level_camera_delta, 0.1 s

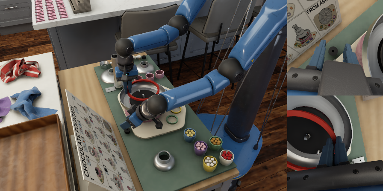R -96 686 858, -1 100 0, -98 -1 -19, 7. L -98 750 712, -58 75 33, 49 0 87, 41. Base. Camera 835, -2 64 76, 100 3 0

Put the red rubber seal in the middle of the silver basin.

R500502489499500499493 L500500501 B500500500
